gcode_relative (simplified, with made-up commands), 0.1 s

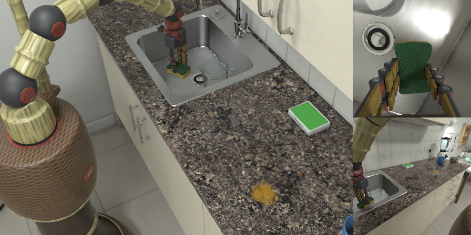R 306 672 865, 1 -1 -100, -31 -95 1, 44. Camera 973 -871 2252, -29 64 -71, 94 34 -8

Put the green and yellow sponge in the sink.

G91 G1 X0.8 Y0.2 Z-20.6 A0.0 B0.0 C0.0 S41.8
